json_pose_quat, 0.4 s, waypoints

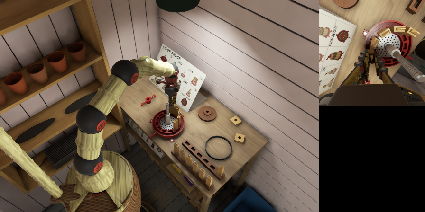R 511 -420 160, -1 1 -100, -91 42 1, 13. Base. Camera -498 -314 1442, 61 -2 -79, -9 -99 -5
{"arm": {"position": [0.511, -0.420, 0.160], "rotation": [0.002, 0.539, -0.843, -0.004], "gripper": 0.013}, "base": [0.000, 0.000, 0.000]}

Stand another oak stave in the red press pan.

{"arm": {"position": [0.511, -0.420, 0.149], "gripper": 0.000}}
